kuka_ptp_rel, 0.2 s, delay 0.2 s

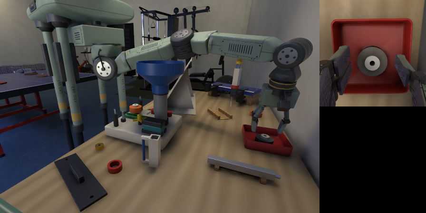R joints -37 109 118 51 69 89 61, 863 216 67, -8 21 -97, 93 36 0, 66. Torso joints 615. Base. Camera 934 -394 313, -65 68 -34, 72 69 0

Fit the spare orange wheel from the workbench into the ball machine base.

PTP_REL {A1 -4.93, A2 0.78, A3 -0.82, A4 3.19, A5 1.52, A6 -2.51, A7 8.96}
